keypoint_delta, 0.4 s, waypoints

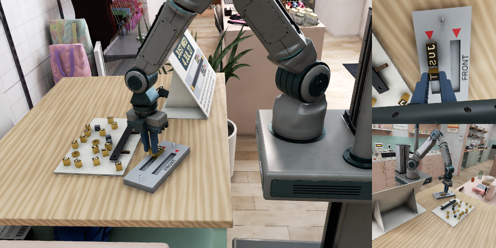R -139 565 863, 0 100 0, 88 0 -47, 17. Base. Camera 629, -3 49 87, 100 6 0

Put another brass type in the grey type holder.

R500510501507500496495500503 B500500500
